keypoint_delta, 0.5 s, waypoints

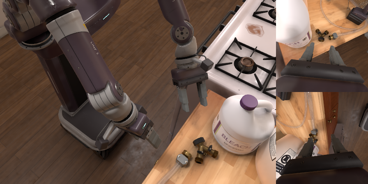R 25 640 275, 43 90 -7, -75 40 53, 60. L 176 641 388, 23 74 -63, -94 0 -34, 52. Camera 777, 0 83 56, 100 0 0

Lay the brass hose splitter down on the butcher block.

R499500499502500502502500501 L499488506497507505497507505
